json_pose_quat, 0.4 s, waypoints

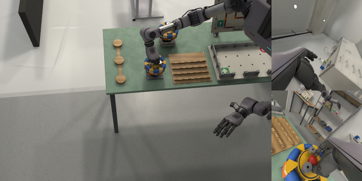R 420 -449 942, 0 0 -100, 15 99 0, 13, tips 14 27 124, 22 65 125, 5 44 63, -12 42 56, -28 39 51. L 484 216 1096, 72 25 -65, -69 13 -71, 96, tips 15 12 123, 26 -105 124, 5 -106 125, -16 -106 122, -40 -102 103. Base. Camera 1226 440 2556, -30 -41 -86, -82 58 1
{"right": {"position": [0.420, -0.449, 0.942], "rotation": [0.002, -0.076, -0.997, 0.000], "gripper": 0.013, "thumb": [0.014, 0.027, 0.124], "index": [0.022, 0.065, 0.125], "middle": [0.005, 0.044, 0.063], "ring": [-0.012, 0.042, 0.056], "little": [-0.028, 0.039, 0.051]}, "left": {"position": [0.484, 0.216, 1.096], "rotation": [0.379, -0.637, 0.648, -0.178], "gripper": 0.096, "thumb": [0.015, 0.012, 0.123], "index": [0.026, -0.105, 0.124], "middle": [0.005, -0.106, 0.125], "ring": [-0.016, -0.106, 0.122], "little": [-0.040, -0.102, 0.103]}, "base": [0.000, 0.000, 0.000]}

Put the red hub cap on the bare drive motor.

{"right": {"position": [0.419, -0.449, 0.941], "rotation": [0.002, -0.077, -0.997, 0.000], "gripper": 0.012, "middle": [0.005, 0.044, 0.064], "little": [-0.027, 0.039, 0.052]}, "left": {"position": [0.484, 0.216, 1.095]}}
